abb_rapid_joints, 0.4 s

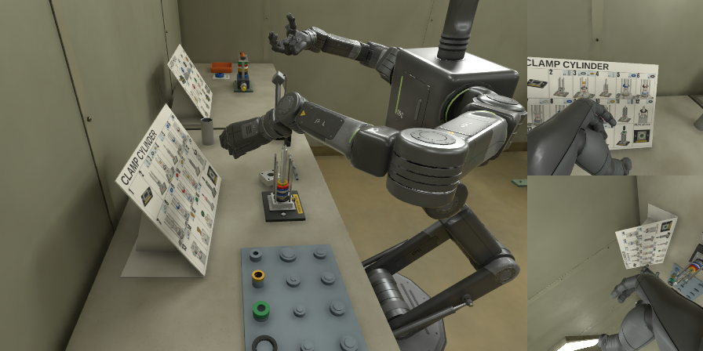R joints 124 104 -107 127 -13 24 -87, 398 -289 450, 35 65 67, 64 36 -68, 59, tips 15 10 125, 24 84 126, 6 84 125, -10 40 66, -21 39 59. L joints 99 42 -97 109 55 -43 106, 542 32 212, 8 -67 -74, -99 -12 0, 36, tips 15 -11 124, 15 -82 125, 7 -43 74, -10 -40 66, -22 -39 59. Torso joints 272. Base. Camera 558 833 614, -9 -84 -53, -100 9 2
T_ROB_R: MoveAbsJ [123.7,103.8,-106.5,127.2,-13.1,23.6,-87.2], vmax, fine, tool0;
T_ROB_R: g_MoveTo 59.1;
T_ROB_R: Set_thumb [14.7,9.9,124.7];
T_ROB_R: Set_index [23.8,83.8,125.6];
T_ROB_R: Set_middle [6.3,84.3,125.4];
T_ROB_R: Set_ring [-9.6,39.8,66.3];
T_ROB_R: Set_little [-21.4,38.8,59.4];
T_ROB_L: MoveAbsJ [99.3,42.4,-97.2,108.9,55.2,-43.0,106.0], vmax, fine, tool0;
T_ROB_L: g_MoveTo 36.5;
T_ROB_L: Set_thumb [14.9,-11.1,124.3];
T_ROB_L: Set_index [14.9,-81.9,125.4];
T_ROB_L: Set_middle [6.6,-43.2,73.7];
T_ROB_L: Set_ring [-10.3,-40.0,65.8];
T_ROB_L: Set_little [-21.7,-39.2,59.3];
Set_torso [271.8];
Set_base [0.0,0.0,0.0];

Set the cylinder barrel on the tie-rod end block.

T_ROB_R: MoveAbsJ [119.2,103.2,-102.7,128.3,14.5,7.7,-54.0], vmax, fine, tool0;
T_ROB_R: g_MoveTo 59.0;
T_ROB_R: Set_thumb [14.8,9.7,124.7];
T_ROB_R: Set_index [23.8,84.0,125.6];
T_ROB_R: Set_middle [6.2,83.5,125.6];
T_ROB_R: Set_ring [-9.7,39.8,65.9];
T_ROB_R: Set_little [-21.2,38.8,59.4];
T_ROB_L: g_MoveTo 36.3;
T_ROB_L: Set_thumb [15.0,-12.0,124.3];
T_ROB_L: Set_index [15.0,-82.0,125.4];
T_ROB_L: Set_middle [6.6,-43.2,73.8];
T_ROB_L: Set_ring [-10.4,-40.0,66.0];
T_ROB_L: Set_little [-21.4,-39.1,59.3];
Set_base [-0.1,0.1,0.0];
